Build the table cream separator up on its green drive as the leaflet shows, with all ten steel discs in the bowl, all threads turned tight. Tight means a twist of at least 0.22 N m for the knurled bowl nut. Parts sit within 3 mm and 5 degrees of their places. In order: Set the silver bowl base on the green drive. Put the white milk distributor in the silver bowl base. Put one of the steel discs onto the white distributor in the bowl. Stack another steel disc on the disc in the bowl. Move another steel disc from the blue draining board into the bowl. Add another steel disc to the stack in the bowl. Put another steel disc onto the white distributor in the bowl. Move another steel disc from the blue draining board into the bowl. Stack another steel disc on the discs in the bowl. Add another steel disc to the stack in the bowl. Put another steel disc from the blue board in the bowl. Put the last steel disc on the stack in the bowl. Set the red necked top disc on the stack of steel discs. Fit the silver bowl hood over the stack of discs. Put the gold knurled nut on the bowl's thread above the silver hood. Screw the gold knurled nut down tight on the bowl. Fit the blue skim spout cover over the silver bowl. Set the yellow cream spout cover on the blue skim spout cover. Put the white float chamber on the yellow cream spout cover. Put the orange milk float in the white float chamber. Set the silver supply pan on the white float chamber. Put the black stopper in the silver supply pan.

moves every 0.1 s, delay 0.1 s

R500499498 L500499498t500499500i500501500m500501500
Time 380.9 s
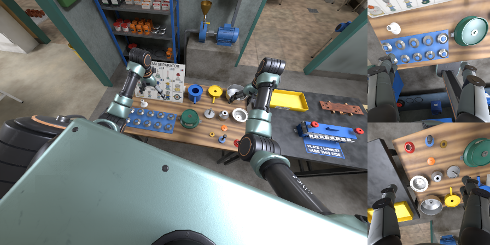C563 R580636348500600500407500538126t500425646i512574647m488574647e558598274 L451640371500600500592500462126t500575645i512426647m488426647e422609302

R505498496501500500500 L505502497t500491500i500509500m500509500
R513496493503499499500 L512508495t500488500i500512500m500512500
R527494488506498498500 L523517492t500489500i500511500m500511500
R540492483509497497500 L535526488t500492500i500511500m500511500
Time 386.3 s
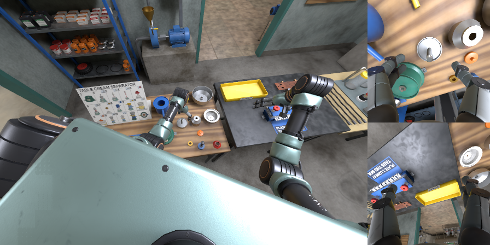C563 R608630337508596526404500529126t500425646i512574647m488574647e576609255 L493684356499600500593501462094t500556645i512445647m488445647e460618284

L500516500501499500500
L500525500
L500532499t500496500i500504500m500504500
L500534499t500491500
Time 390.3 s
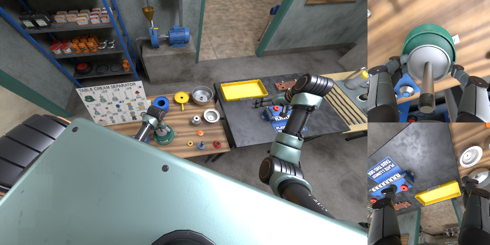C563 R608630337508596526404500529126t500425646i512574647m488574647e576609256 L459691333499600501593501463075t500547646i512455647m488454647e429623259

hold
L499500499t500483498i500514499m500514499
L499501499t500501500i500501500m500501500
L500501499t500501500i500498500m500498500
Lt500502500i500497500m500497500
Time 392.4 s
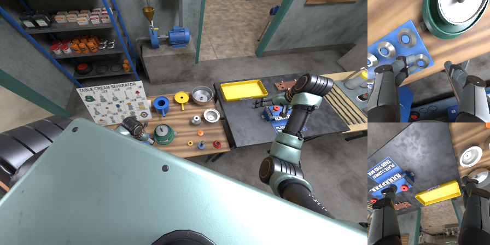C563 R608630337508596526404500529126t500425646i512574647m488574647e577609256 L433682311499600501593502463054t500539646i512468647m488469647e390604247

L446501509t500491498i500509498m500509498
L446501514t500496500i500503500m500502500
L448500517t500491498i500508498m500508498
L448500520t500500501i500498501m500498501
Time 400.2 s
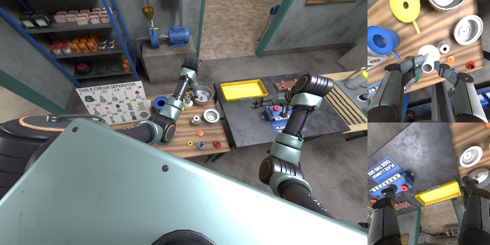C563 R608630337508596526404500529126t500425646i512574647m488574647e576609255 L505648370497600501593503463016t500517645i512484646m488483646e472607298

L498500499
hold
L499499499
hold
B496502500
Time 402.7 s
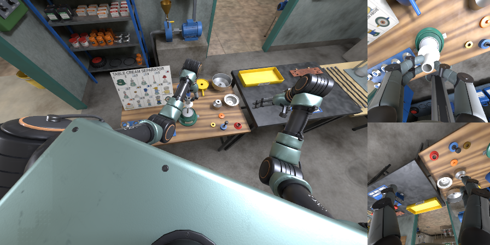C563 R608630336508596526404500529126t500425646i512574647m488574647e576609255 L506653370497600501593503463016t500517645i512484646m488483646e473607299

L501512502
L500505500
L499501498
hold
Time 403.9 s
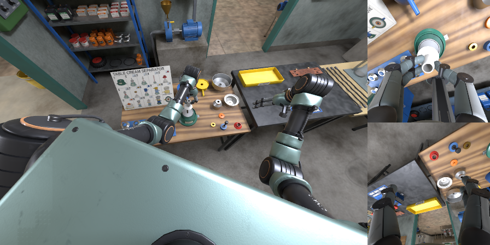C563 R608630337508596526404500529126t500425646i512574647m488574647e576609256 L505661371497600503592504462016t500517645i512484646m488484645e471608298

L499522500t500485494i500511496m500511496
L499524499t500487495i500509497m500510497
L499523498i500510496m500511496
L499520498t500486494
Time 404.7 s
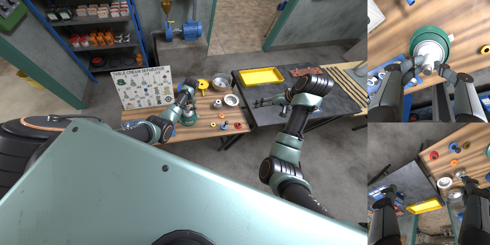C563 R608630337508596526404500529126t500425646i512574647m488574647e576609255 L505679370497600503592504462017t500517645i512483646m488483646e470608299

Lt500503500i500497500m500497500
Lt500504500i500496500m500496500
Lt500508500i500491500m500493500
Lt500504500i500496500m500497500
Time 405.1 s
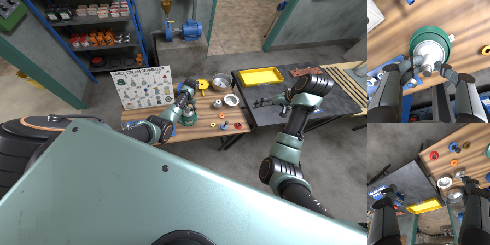C563 R608630337508596526404500529126t500425646i512574647m488574647e576609255 L505680370497600503592504462023t500521645i512480646m488480646e470608299

L500493499t500508500i500492500m500492500
L500484499t500514500i500486500m500485500
L498471499t500514500i500486500m500485500
L497460498t500510500
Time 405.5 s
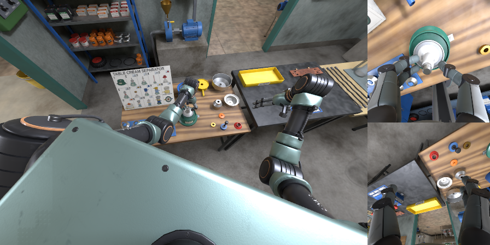C563 R608630337508596526404500529126t500425646i512574647m488574647e576609255 L505677370497600503592504462042t500530645i512471647m488471646e470609298

L493459497
L488471495499501500500
L481487494499502500500
L475504493500502500500
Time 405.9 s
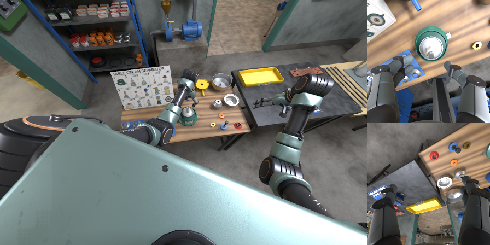C563 R608630337508596526404500529126t500425646i512574647m488574647e576609255 L502662369497600503592504462061t500540645i512461646m488461646e469610296

L469520491500503500500
L466531490499503500500
L463538489499504500500
L462539490499505499500
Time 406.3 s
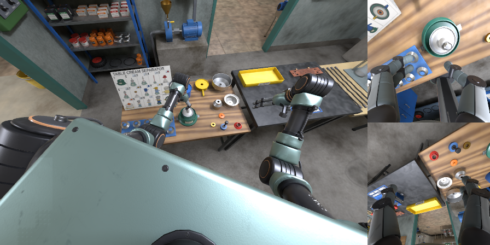C563 R608630337508596526404500529126t500425646i512574647m488574647e576609255 L491669366497600502591503458062t500540645i512461646m488461646e460615292

L461538492499506499500
L461537495500506499500
L468534496500505500500
L478530497500504500500
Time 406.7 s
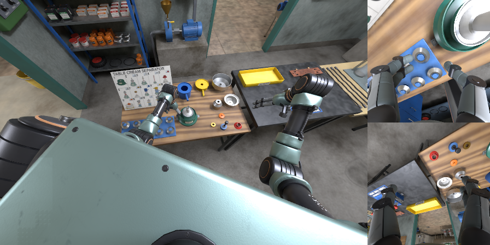C563 R608630337508596526404500529126t500425646i512574647m488574647e576609255 L475686364499600501587502451062t500540645i512461646m488461646e447619288

L489522498
L495516499500501500500
L500508499
L501502499
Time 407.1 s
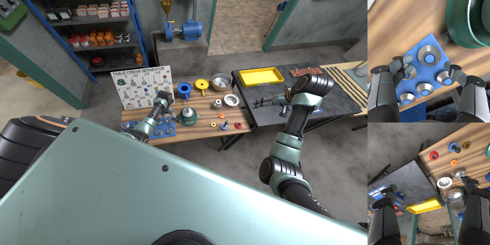C563 R608630337508596526404500529126t500425646i512574647m488574647e576609255 L468697363499600501585502447062t500540645i512461646m488461646e444619289

hold
hold
L500504499
L501511499
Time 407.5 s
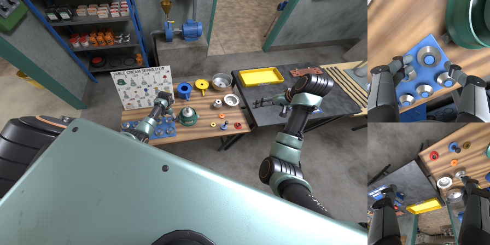C563 R608630337508596526404500529126t500425646i512574647m488574647e576609255 L469698363499600501585502447062t500540645i512461646m488461646e444619289

L502515500500501500500
L501514500t500496500i500504500m500504500
L500510499t500495500i500505500m500505500
L500505499t500495500i500505500
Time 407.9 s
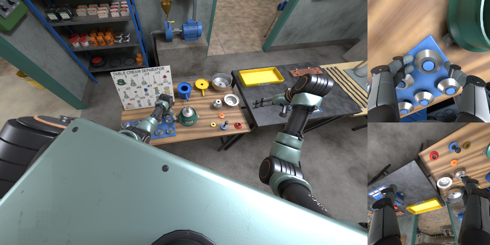C563 R608630337508596526404500529126t500425646i512574647m488574647e576609255 L469704363499600501585502447057t500537645i512464646m488463646e446618291

Lt500495500i500505500m500505500
Lt500498500i500501500m500501500
Lt500494500i500504500m500504500
L500498499t500490498i500506499m500507499
L500491499i500507499m500508499
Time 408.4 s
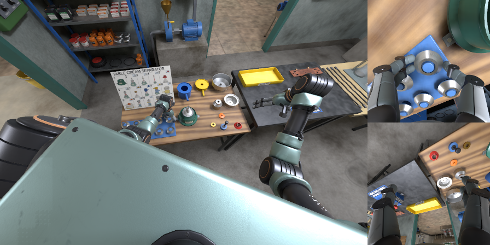C563 R608630337508596526404500529126t500425646i512574647m488574647e576609256 L469705363499600501585502447054t500536645i512465647m488464646e446617292

L500482499t500489498i500509499m500509499
L503473500
L508467500
L517459502m500509499
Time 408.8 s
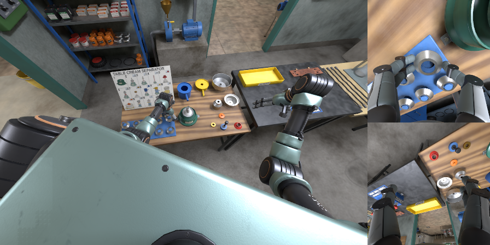C563 R608630337508596526404500529126t500425646i512574647m488574647e576609255 L470698363499600501585502447053t500535645i512466647m488465646e445618290

L524453503
L530452504
L533453505
L537461507
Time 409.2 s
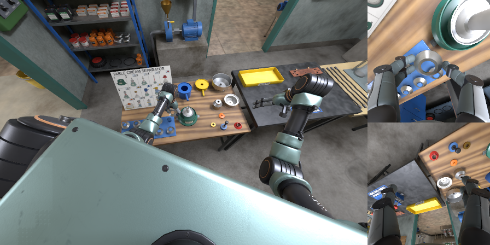C563 R608630337508596526404500529126t500425646i512574647m488574647e576609255 L481678365499600501585502447053t500535645i512466647m488465647e453617290

L542468509
L544479510
L541491510
L529503507
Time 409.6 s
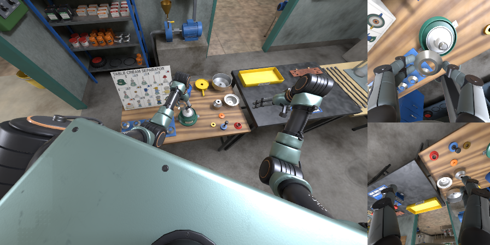C563 R608630337508596526404500529126t500425646i512574647m488574647e576609255 L496667368499600501585502447053t500535645i512466647m488465647e464613295

L514512503
L503515500
L500512499
L499506499
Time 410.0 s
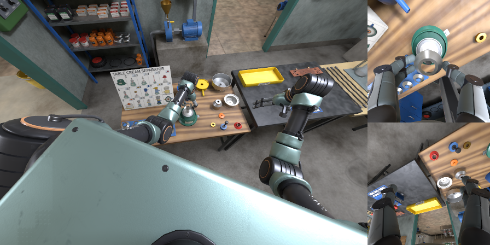C563 R608630337508596526404500529126t500425646i512574647m488574647e576609255 L505671370498600500585502447053t500535645i512466647m488465647e469609298

hold
hold
hold
L499508499
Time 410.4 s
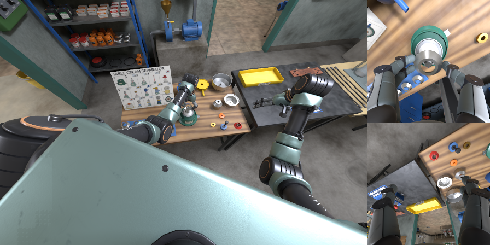C563 R608630337508596526404500529126t500425646i512574647m488574647e576609255 L505672370499600501585502447053t500535645i512466647m488465647e470609298

L499516500
L499521500
L500523499
L500523498
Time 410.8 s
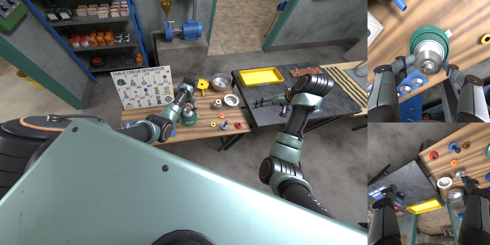C563 R608630337508596526404500529126t500425646i512574647m488574647e576609255 L505678371498600501585502447053t500535645i512466647m488465647e470608300

L500520499t500492499i500506499m500507499
L499513499t500497500i500502500m500502500
L499506498t500501500i500499500m500499500
Lt500502500i500498500m500498500
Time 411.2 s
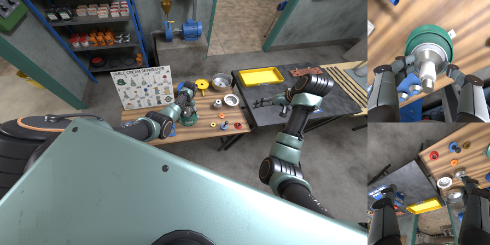C563 R608630337508596526404500529126t500425646i512574647m488574647e576609255 L505687370498600501585502447053t500536645i512466647m488465647e470606302

Lt500503500i500496500m500496500
Lt500504500i500496500m500496500
L499500499i500496500m500496500
Lt500503500i500496500m500495500
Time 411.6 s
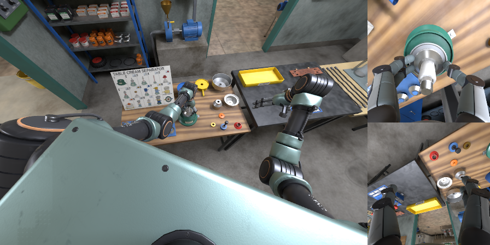C563 R608630337508596526404500529126t500425646i512574647m488574647e576609256 L505688371499600501585502447057t500538645i512464647m488463646e470606303

L498496499i500495500
L498490499t500502500m500495500
L496487496t500501500m500499500
L492487489i500501500m500501500
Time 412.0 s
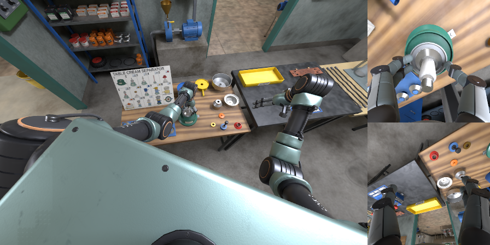C563 R608630337508596526404500529126t500425646i512574647m488574647e576609255 L505686371499600501585502447064t500541645i512460647m488459646e469607302

L483490479i500501500
L474494470
L467499464m500501500
L464503463
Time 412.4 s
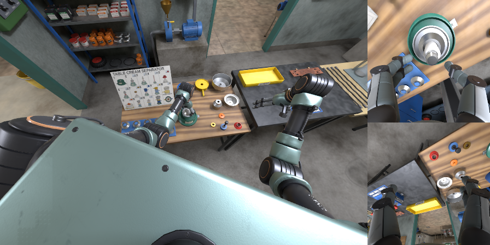C563 R608630337507596526404500529126t500425646i512574647m488574647e576609255 L498682363499600501585502447064t500541645i512460647m488460646e464614290

L463508466
L462512469
L464516472500499500500
L465520474
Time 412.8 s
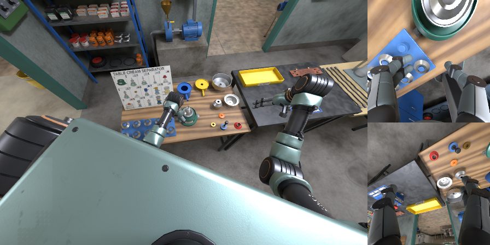C563 R608630337508596526404500529126t500425646i512574647m488574647e576609256 L483685349499600501585502447064t500541645i512460647m488460646e453622275

L474520481
L486518490
L494516495
L498512498
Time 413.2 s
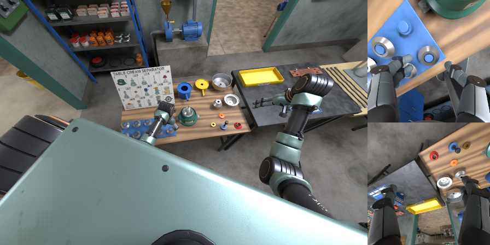C563 R608630337508596526404500529126t500425646i512574647m488574647e577609256 L472695341499600501585501447064t500541645i512460647m488460646e443624267

L500507499
hold
hold
L501505499
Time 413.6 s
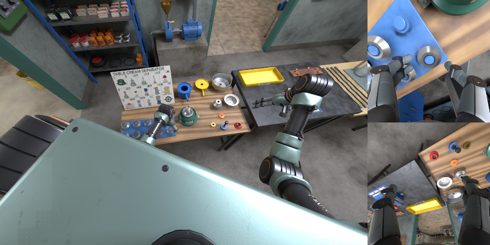C563 R608630337508596526404500529126t500425646i512574647m488574647e576609256 L471697341499600501585502447064t500541645i512460647m488460646e443624267

L501511500500501500500
L501515500
L501515500t500496500i500504500m500504500
L500510499t500495500i500505500m500505500
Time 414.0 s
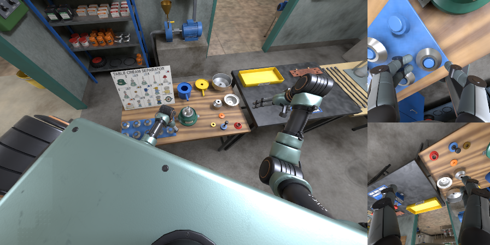C563 R608630337508596526404500529126t500425646i512574647m488574647e576609256 L472702341499600501585502447064t500541645i512460647m488460646e444624269

L500505499t500495500i500505500m500505500
Lt500495500i500505500m500505500
Lt500500501i500505500m500500501
Lt500497500i500502500m500502500
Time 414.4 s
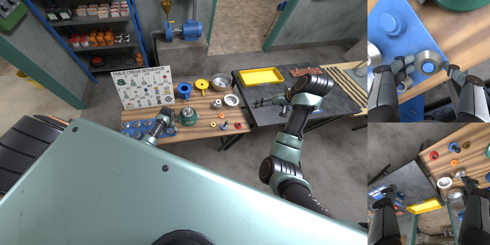C563 R608630337508596526404500529126t500425646i512574647m488574647e576609256 L472705341499600501585502447055t500537645i512465647m488464647e444624269

L499498499t500492499i500504499m500505499
L499492499t500488498i500506499m500508499
L500484500
L502475502t500489498i500508499m500509499
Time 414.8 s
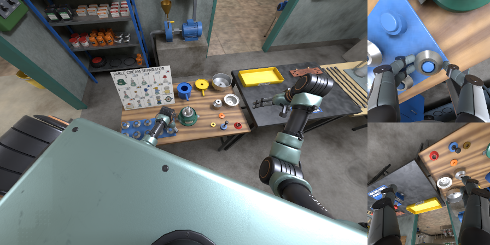C563 R608630337508596526404500529126t500425646i512574647m488574647e576609256 L472704341499600501585502447053t500536646i512466647m488465647e444624269

L505469505
L511462511
L516457517
L520457521
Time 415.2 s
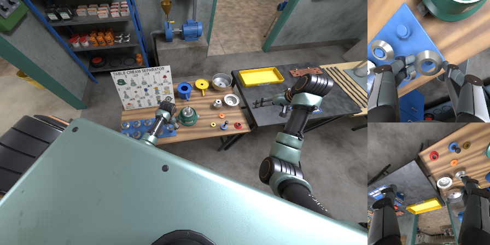C563 R608630337508596526404500529126t500425646i512574647m488574647e576609256 L476689345499600501585502447053t500535646i512466647m488465647e447623271

L523458523
L527464525
L531470527
L534476529
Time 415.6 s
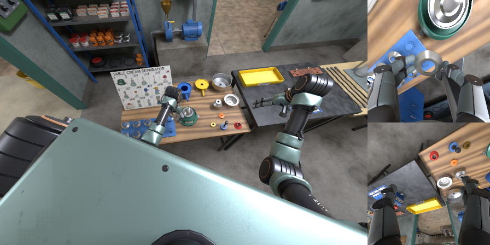C563 R608630337508596526404500529126t500425646i512574647m488574647e576609256 L485674353499600501584502447053t500535646i512466647m488465647e455621279

L535482530
L534489529
L528497524
L518505515
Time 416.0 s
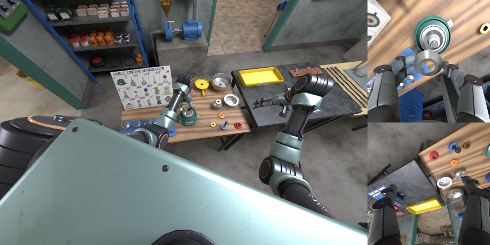C563 R608630337508596526404500529126t500425646i512574647m488574647e576609255 L499667366498600501585502447053t500535646i512466647m488465647e466613293

L508511506
L502514501
L499511500
L498506499
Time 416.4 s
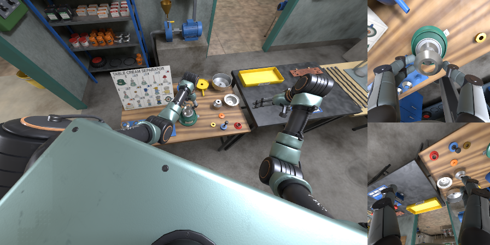C563 R608630337508596526404500529126t500425646i512574647m488574647e576609255 L505671370499600501584502446053t500535646i512466647m488465647e470608299

L499501499
hold
hold
L500507499
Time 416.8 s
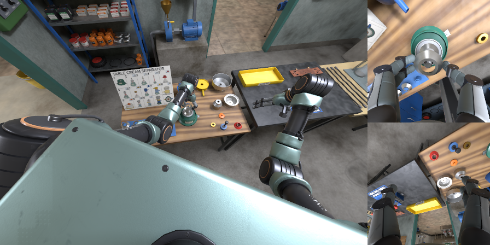C563 R608630337508596526404500529126t500425646i512574647m488574647e576609255 L505673370499600501585502447053t500535646i512466647m488465647e469609298

L500515499
L499521499
L499523499
L499523499
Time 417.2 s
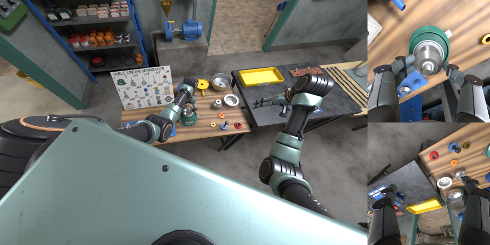C563 R608630337508596526404500529126t500425646i512574647m488574647e576609255 L505681370499600501584502447053t500535646i512466647m488465647e470607300

L499520499t500492498i500506499m500507499
L500512499t500497500i500502500m500502500
L500505499t500501500i500499500m500499500
L500501499t500502500i500498500m500498500
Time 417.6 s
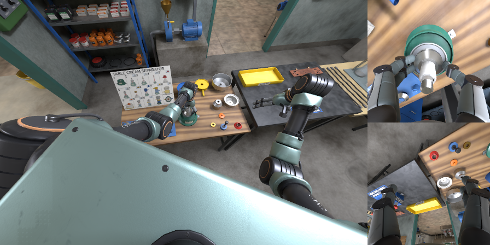C563 R608630337508596526404500529126t500425646i512574647m488574647e576609255 L505687371499600501585502447054t500536646i512465647m488464647e470606302

Lt500503500i500497500m500497500
Lt500504500i500496500m500496500
Li500496500
Lt500503500i500496500m500495500
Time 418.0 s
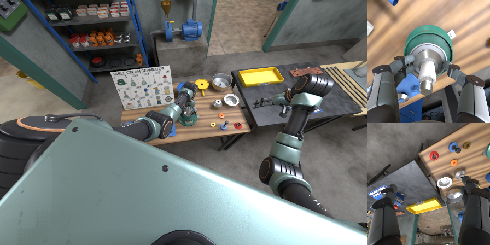C563 R608630337508596526404500529126t500425646i512574647m488574647e576609255 L505687371499600501585502447059t500539646i512463647m488463647e470606302

L498495499t500502500i500496500
L498488499t500502500i500495500m500495500
L494485494t500501500i500498500m500499500
L488485486m500501500
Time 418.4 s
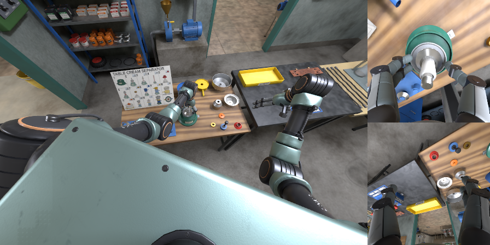C563 R608630337508596526404500529126t500425646i512574647m488574647e576609255 L505685370499600501585502447065t500541646i512459647m488458647e470607301

L478488476t500499500i500501500m500502500
L469491468
L459497468
L453502476i500501500m500501500
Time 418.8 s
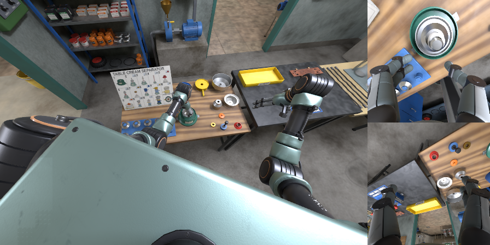C563 R608630337507596526404500529126t500425646i512574647m488574647e576609256 L492680359499600501585502447064t500541646i512460647m488460647e460618285

L449507487
L447510496
L447512503
L448514506
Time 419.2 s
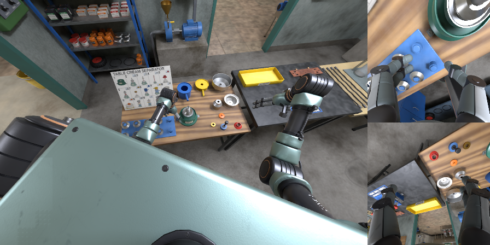C563 R608630337508596526404500529126t500425646i512574647m488574647e576609256 L473684356499600501584502447063t500541646i512460647m488460647e447621281

L448515507
L450516507500499500500
L463516505
L477516502
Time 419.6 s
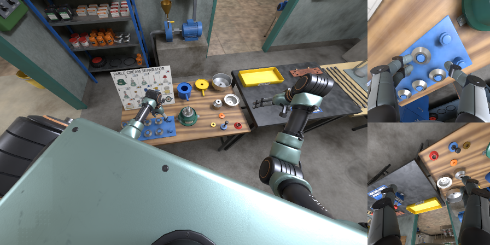C563 R608630337508596526404500529126t500425646i512574647m488574647e577609256 L451692360499600501585501447063t500541646i512460647m488460647e428619284

L490514500
L498511499
L501507499
hold
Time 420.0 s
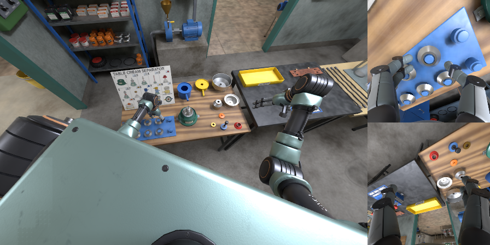C563 R608630337508596526404500529126t500425646i512574647m488574647e576609255 L448697360499600501585501447063t500541646i512460647m488460647e427619285

L500500499
hold
hold
L500503499
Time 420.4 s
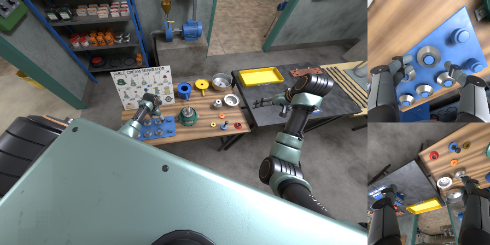C563 R608630337508596526404500529126t500425646i512574647m488574647e576609256 L448697360499600501585501447063t500541646i512460647m488460647e428619285

L500509499
L501513499
L501515500t500498500i500502500m500502500
L500512500t500495500i500505500m500505500
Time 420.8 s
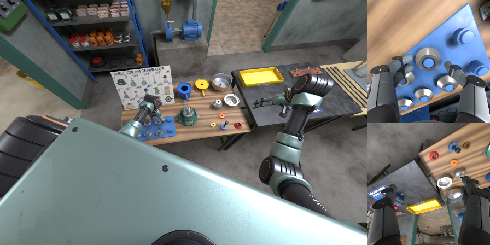C563 R608630337508596526404500529126t500425646i512574647m488574647e576609256 L448702360499600501585501447063t500541646i512460647m488460647e429619286

L499506499i500505500m500505500
L500502499t500495500i500505500m500505500
Lt500499500i500505500m500505500
Lt500497500i500502500m500502500
Lt500493499i500504499m500504499
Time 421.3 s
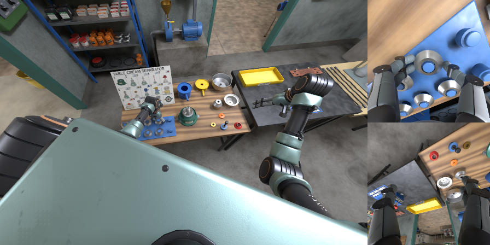C563 R608630337508596526404500529126t500425646i512574647m488574647e576609256 L448705360499600501585502447055t500537646i512466647m488465647e431619287

L500493499t500488498i500506499m500507499
L500483499
L504472499t500489498i500508499m500509499
L511464499
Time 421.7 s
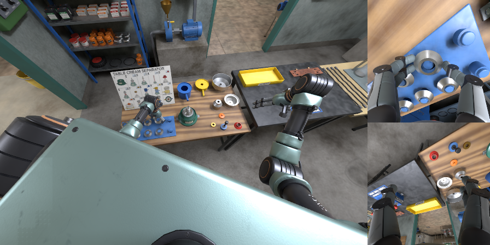C563 R608630337508596526404500529126t500425646i512574647m488574647e576609255 L449699360499600501585501447053t500535646i512466647m488465647e429619285

L522460499
L533458499
L541459500
L543462500
